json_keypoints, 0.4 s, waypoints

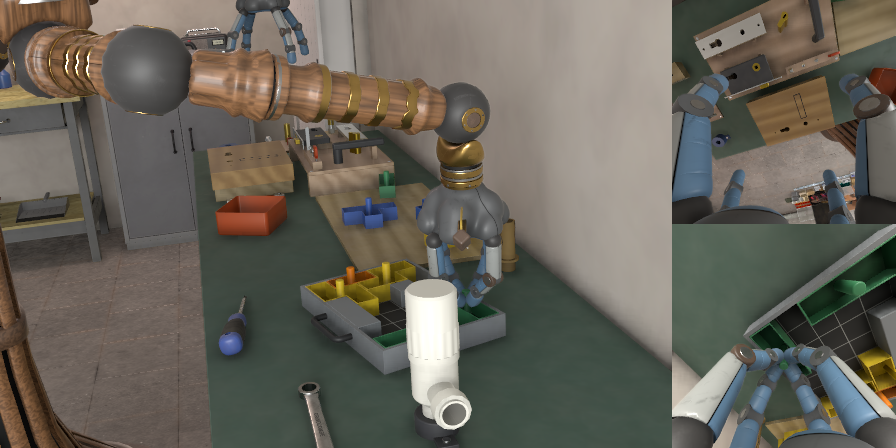R 471 -804 54, 8 8 -99, 0 100 8, 7, tips 0 -14 178, 13 0 178, 0 13 178, -13 0 178. L 747 170 325, 0 0 -100, 0 -100 0, 195, tips 0 110 179, 110 0 179, 0 -110 179, -110 0 179. Base. Camera -315 -1627 551, 53 78 -31, 81 -58 -8
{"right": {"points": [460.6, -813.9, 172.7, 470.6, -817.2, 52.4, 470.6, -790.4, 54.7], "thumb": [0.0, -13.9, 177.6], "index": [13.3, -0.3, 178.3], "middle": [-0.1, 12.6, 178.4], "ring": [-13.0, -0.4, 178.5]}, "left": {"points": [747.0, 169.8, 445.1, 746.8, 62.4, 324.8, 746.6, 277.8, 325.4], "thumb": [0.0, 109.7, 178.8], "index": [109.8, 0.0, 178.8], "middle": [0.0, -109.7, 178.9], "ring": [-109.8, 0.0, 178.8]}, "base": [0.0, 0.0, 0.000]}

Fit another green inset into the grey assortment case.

{"right": {"points": [460.1, -814.1, 175.7, 470.1, -820.2, 55.1, 470.1, -787.8, 57.9], "thumb": [0.0, -17.4, 177.6], "index": [16.5, -0.3, 178.3], "middle": [-0.2, 15.8, 178.5], "ring": [-16.2, -0.4, 178.6]}, "left": {"points": [746.7, 169.8, 445.3, 746.6, 62.4, 325.0, 746.4, 277.8, 325.6]}}
